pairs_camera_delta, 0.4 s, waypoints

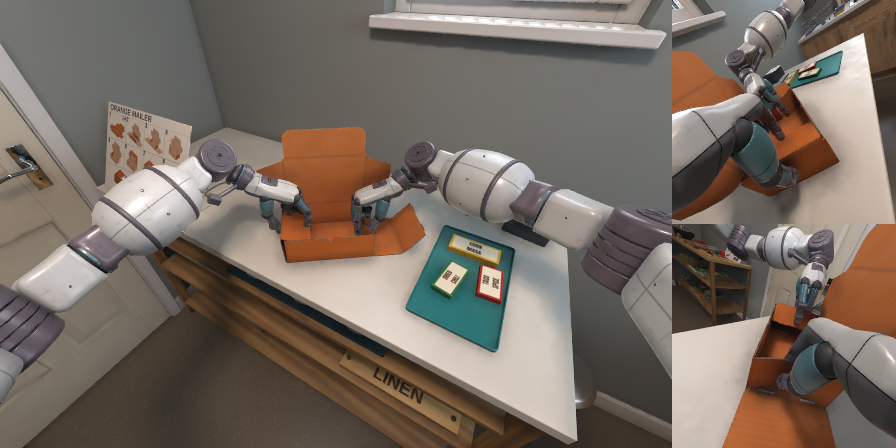R 75 23 795, -20 88 43, -98 -17 -10, 0, tips 20 48 152, 26 66 155, 9 56 77. L -117 1 766, 22 71 67, -97 23 7, 37, tips 21 -17 153, 22 -94 154, 9 -54 85. Base. Head -2 42. Camera 1465, 0 -75 -67

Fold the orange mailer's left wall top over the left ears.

R: position x=+0 y=+5 z=+4 rotation rx=-0.6 ry=+0.0 rz=+0.0 thumb thumb_x=+4 thumb_y=+9 thumb_z=-3 index index_x=+1 index_y=-11 index_z=-3 middle middle_x=+0 middle_y=+0 middle_z=+1 | L: position x=+0 y=+1 z=+1 rotation rx=+0.1 ry=+0.2 rz=-0.4 grip=-15 thumb thumb_x=+0 thumb_y=-7 thumb_z=-1 index index_x=+0 index_y=+3 index_z=+0 middle middle_x=+0 middle_y=+0 middle_z=+1 | base forward=+0 left=+0 turn_left=+0.0
